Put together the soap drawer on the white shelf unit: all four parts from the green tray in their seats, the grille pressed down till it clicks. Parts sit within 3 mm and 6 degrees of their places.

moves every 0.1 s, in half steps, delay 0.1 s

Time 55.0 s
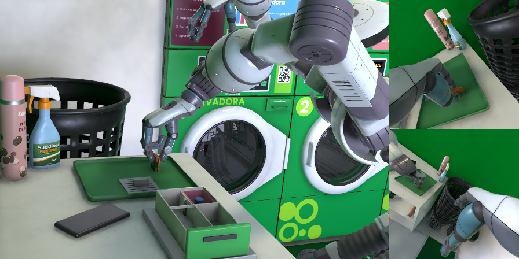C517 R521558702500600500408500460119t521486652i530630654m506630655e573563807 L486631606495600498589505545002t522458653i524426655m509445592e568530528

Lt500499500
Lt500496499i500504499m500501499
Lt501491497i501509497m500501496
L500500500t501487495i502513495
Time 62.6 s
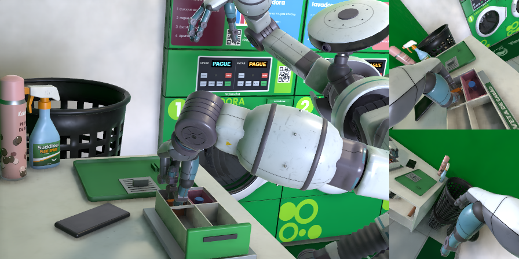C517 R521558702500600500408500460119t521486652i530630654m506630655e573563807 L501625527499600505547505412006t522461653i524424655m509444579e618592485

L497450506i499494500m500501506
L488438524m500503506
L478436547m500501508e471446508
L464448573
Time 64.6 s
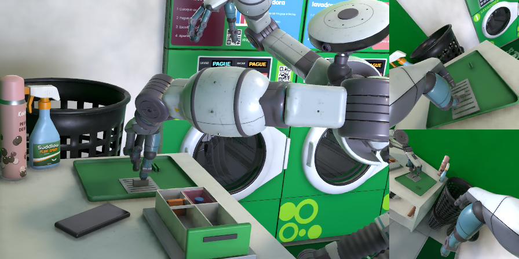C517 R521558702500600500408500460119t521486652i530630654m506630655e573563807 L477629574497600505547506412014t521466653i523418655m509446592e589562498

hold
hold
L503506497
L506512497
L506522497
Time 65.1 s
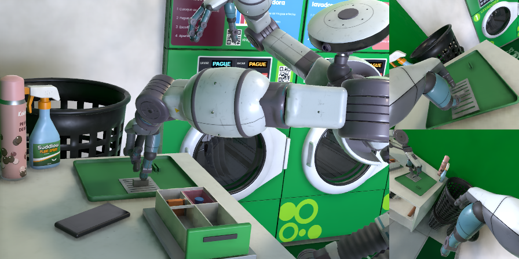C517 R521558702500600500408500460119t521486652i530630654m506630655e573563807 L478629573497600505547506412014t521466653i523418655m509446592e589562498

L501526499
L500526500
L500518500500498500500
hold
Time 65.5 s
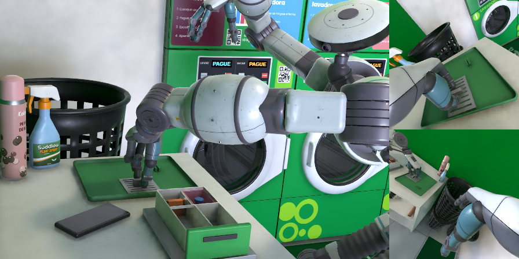C517 R521558702500600500408500460119t521486652i530630654m506630655e573563807 L478634573498600505547506412014t521466653i523418655m509446592e589564497

hold
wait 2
Lt500499501i500503500
Lt500496500i501506500
Lt500495500i501506500
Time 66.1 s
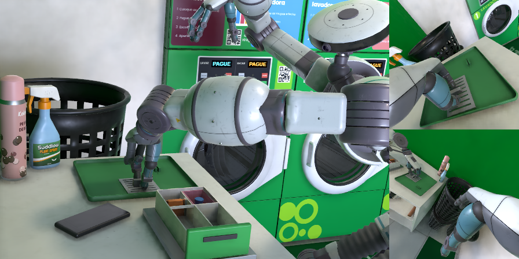C517 R521558702500600500408500460119t521486652i530630654m506630655e573563807 L478635573497600505548506412014t521466653i523418655m509446592e589564497

Lt500494500i501506500
Li501506500
Lt500496500i501506500
Lt500495500i501506500
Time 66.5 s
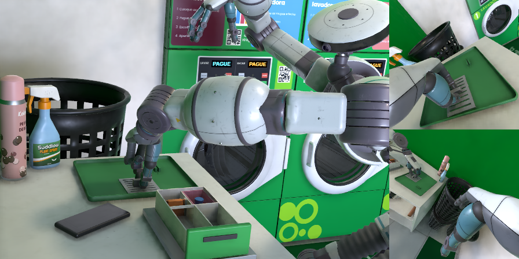C517 R521558702500600500408500460119t521486652i530630654m506630655e573563807 L478634573497600505548506412004t522460653i524426655m509446592e589564497

Lt500495500i501506500
Lt500498499i500504499
Lt501493497i501509496m500500498
Lt501487495i502513494m500501496
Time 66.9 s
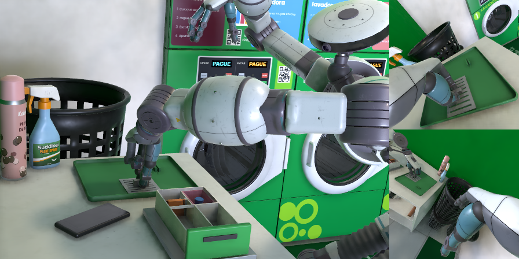C517 R521558702500600500408500460119t521486652i530630654m506630655e573563807 L478634573497600505548506412001t521459654i524430656m509446592e589564497

Lt501485495i502513495
Lm500500496
L500492500m500500496
L500480500t502487496m500500496
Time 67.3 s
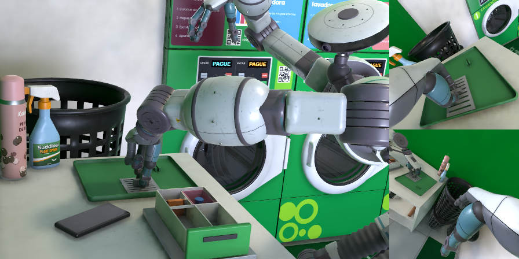C517 R521558702500600500408500460119t521486652i530630654m506630655e573563807 L478635573497600505548506412000t521457653i524430655m509446588e589564497

L500462500m500500496
L500446500
L503434497500496500500m500500496
L504430493500488500500
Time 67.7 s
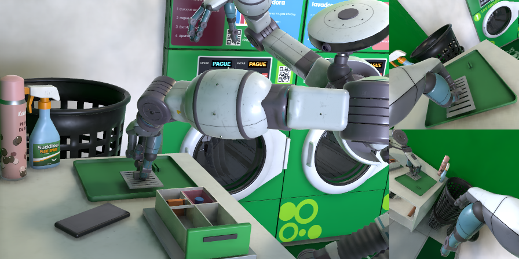C517 R521558702500600500408500460119t521486652i530630654m506630655e573563807 L478628573497600505548506412000t521457653i524430655m509446583e590563497

L508438488501476499500
L514450483501466499500m500499498
L519464477500462500500
L520470472500460500500
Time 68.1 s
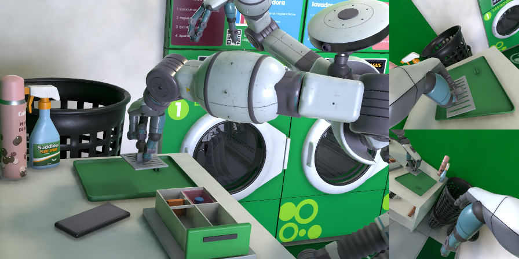C517 R521558702500600500408500460119t521486652i530630654m506630655e573563807 L480615571497600505561506421000t521457653i524430655m509446580e596560496

L523474470500460500500
L523478467500460500500
L524484465500462500500
L526488464499462499500
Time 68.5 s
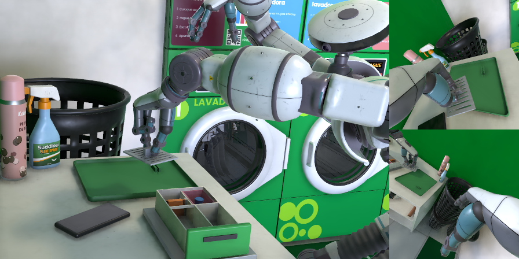C517 R521558702500600500408500460119t521486652i530630654m506630655e573563807 L484609563495600504583506444000t521457653i524431655m509445579e609564491

L527492462499460499500
L526494464499460499500
L526498464499460499500
L527498462499460499500
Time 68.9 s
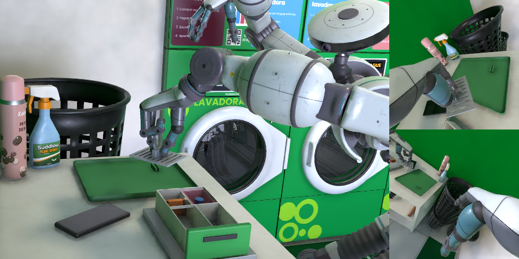C517 R521558702500600500408500460119t521486652i530630654m506630655e573563807 L489608557495600503594506466000t521457653i524431655m509445579e615569489

L527500462499460499500
L527502462499462499500
L527502462499462499500
L528502464499460499500
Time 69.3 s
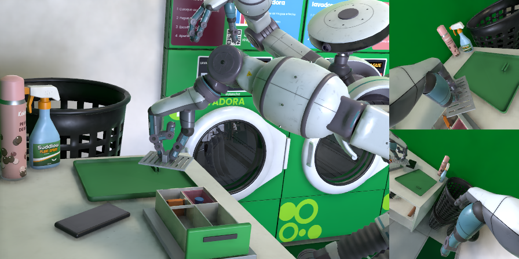C517 R521558702500600500408500460119t521486652i530630654m506630655e573563807 L495608548494600501600506497000t521457653i524431655m509445579e620584486

L527502462499460499500
L527504462497460497500
L527506462497460497500
L528506461497462497500
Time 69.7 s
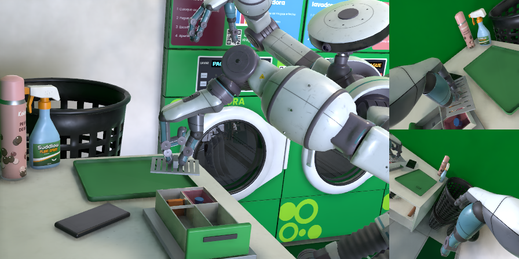C517 R521558702500600500408500460119t521486652i530630654m506630655e573563807 L500608541494600500597506521000t521457653i524431655m509445579e620593485

L531510455498468496500
L532518454498476496500
L526528464499486499500
L515532478
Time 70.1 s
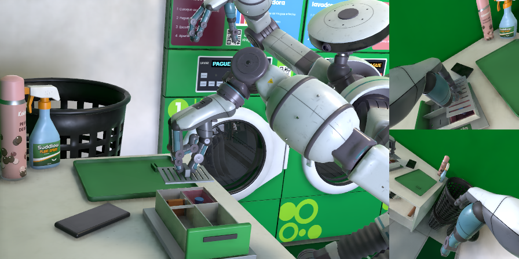C517 R521558702500600500408500460119t521486652i530630654m506630655e573563807 L506610533494600499590506543000t521457653i524431655m509445579e620606486

L505528491497500497500
L501520499
hold
hold
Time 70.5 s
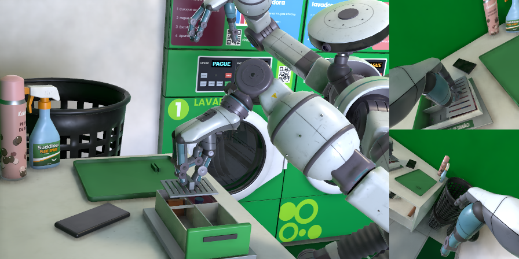C517 R521558702500600500408500460119t521486652i530630654m506630655e573563807 L508615530494600498589506545000t521457653i524431655m509445579e620616487

hold
hold
L500504497493498502500
L498508496487494502500
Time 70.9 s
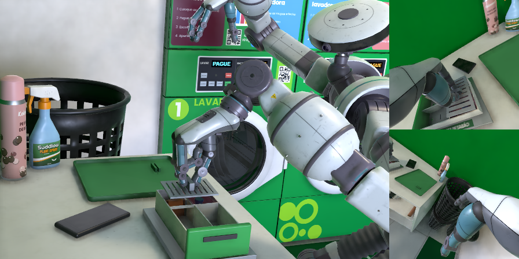C517 R521558702500600500408500460119t521486652i530630654m506630655e573563807 L508615530495600497589506545000t521457653i524431655m509445579e620616487

L497508497486494503500
L499508499489494503500
L500512500
L500512500
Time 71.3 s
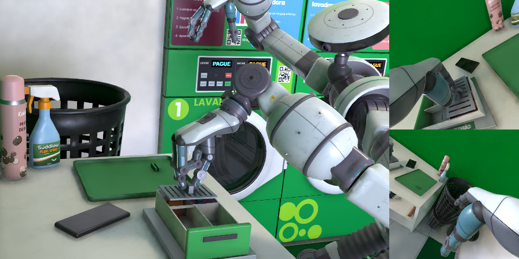C517 R521558702500600500408500460119t521486652i530630654m506630655e573563807 L507617529493599488587512548000t521457653i524431655m509445579e620614486

L502508504
L503504508
L503504506504500498500
L500504500507500498500
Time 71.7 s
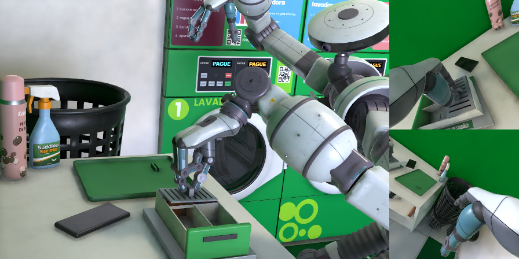C517 R521558702500600500408500460119t521486652i530630654m506630655e573563807 L508619530493599489587511548000t521457652i524430655m509445579e620615487

L498506496510500498500
L500506494510500498500
L498504496507500498500
hold
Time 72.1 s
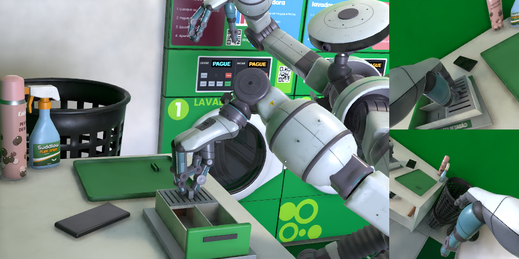C517 R521558702500600500408500460119t521486652i530630654m506630655e573563807 L508620529494600495587508549000t521457652i524430655m509445579e620618487

L500500500
hold
Lt503488497i502514495m500499499
L500502500501502501500
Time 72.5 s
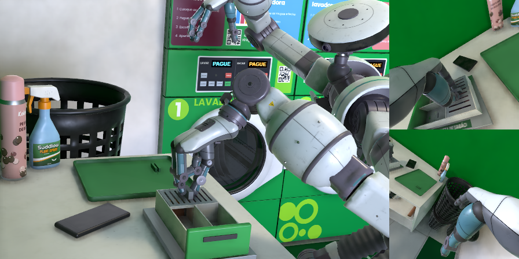C517 R521558702500600500408500460119t521486652i530630654m506630655e573563807 L507620529494600495587507549000t521457652i524430655m509445579e620619487

L500506500
L501510499
L500512500
L499516499
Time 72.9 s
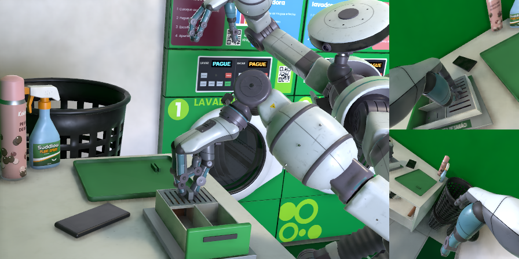C517 R521558702500600500408500460119t521486652i530630654m506630655e573563807 L508620529493600496587508548000t522457653i524430655m509444578e621621488

L499518499
hold
hold
L499512499
L499504499
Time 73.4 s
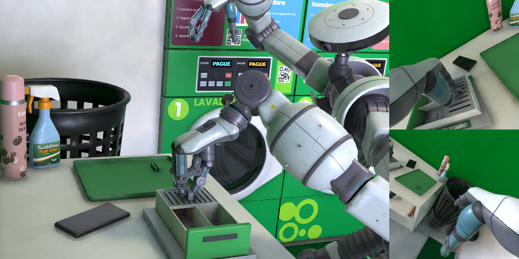C517 R521558702500600500408500460119t521486652i530630654m506630655e573563807 L507621529493600496587508548000t522457653i524430655m509444578e621621488

L500498500
L500494500500500500500
L500492500
hold
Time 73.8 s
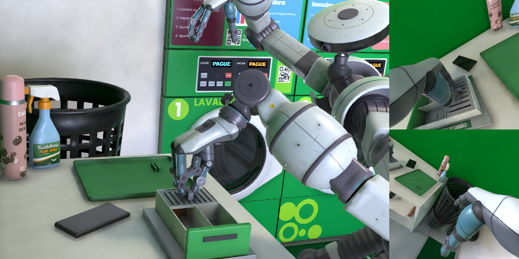C517 R521558702500600500408500460119t521486652i530630654m506630655e573563807 L507620529494600496587507548000t522457653i524430655m509444578e620620488

hold
L501498501t501493498i501507498
L501502501t500499500i500499500
Lt500501500
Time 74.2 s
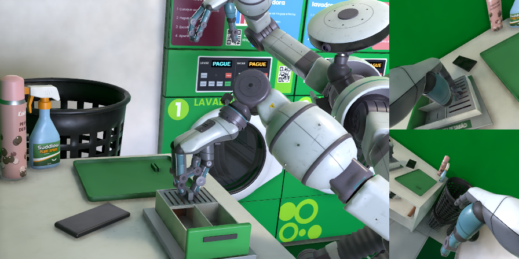C517 R521558702500600500408500460119t521486652i530630654m506630655e573563807 L507620529494600496587507548000t522458653i524430655m509444578e620620488

L500500500
L500498500t500501500i500500499
L500494500t501502500i500499500
L500490500t500505500i499495500m500500501
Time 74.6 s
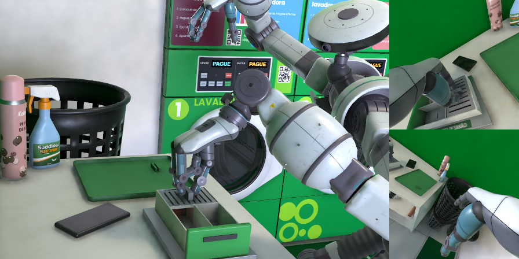C517 R521558702500600500408500460119t521486652i530630654m506630655e573563807 L507620529494600496587507548003t521459653i524428655m509444578e620620488

L500482500t500508500i498489500m500500502
L500468500t500510500i499488500m500502509
L501452499t500511500i499488500m500501506
L503434500t500511500i499489500m500501509
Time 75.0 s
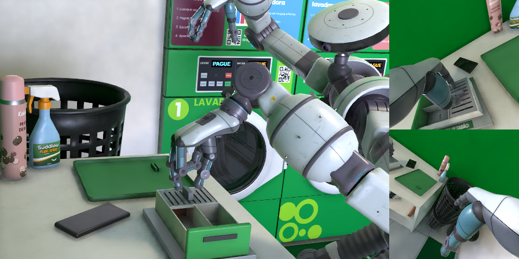C517 R521558702500600500408500460119t521486652i530630654m506630655e573563807 L507615529494600496587507548017t521468653i523417655m509446584e620617487

L507420504t500508500i499492500m500500506
L517416511t500504500m499500506
L529422516
L538438521m500500502
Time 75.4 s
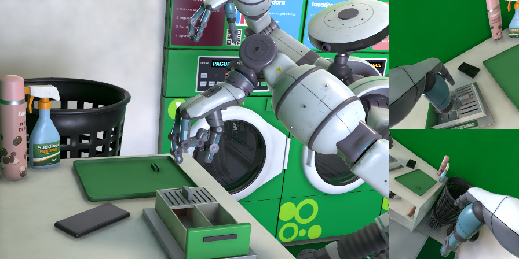C517 R521558702500600500408500460119t521486652i530630654m506630655e573563807 L510600530494600496587507548030t521477653i522407655m508446591e620602485

L540454524
L536470523
L532480519
L522490512
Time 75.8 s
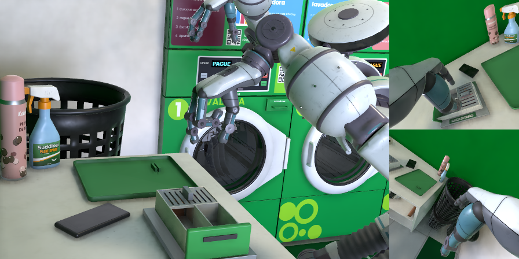C517 R521558702500600500408500460119t521486652i530630654m506630655e573563807 L517591535493600496587508548030t521477653i522407655m509446593e620597485

L514494508
hold
hold
hold
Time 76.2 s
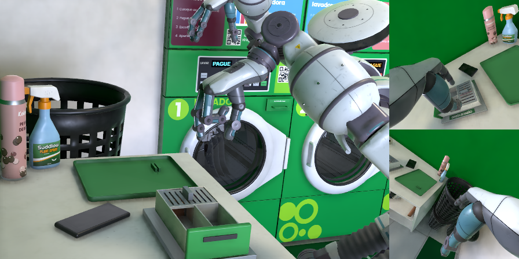C517 R521558702500600500408500460119t521486652i530630654m506630655e573563807 L520590536494600496587507548030t521477653i522407655m509446593e620597485

hold
hold
hold
hold
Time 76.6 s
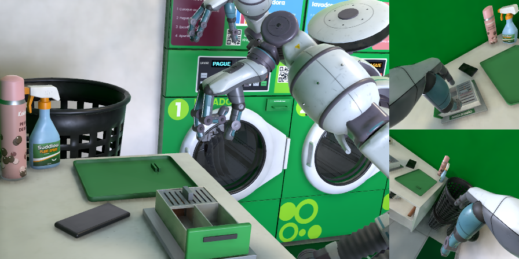C517 R521558702500600500408500460119t521486652i530630654m506630655e573563807 L520590536494600496587507548030t521477653i522407655m509446593e620597485

hold
hold
hold
hold
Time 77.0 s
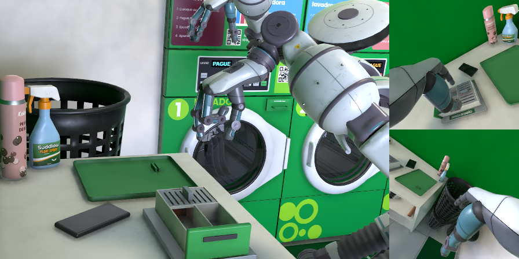C517 R521558702500600500408500460119t521486652i530630654m506630655e573563807 L520590536494600496587507548030t521477653i522407655m509446593e620597485

done
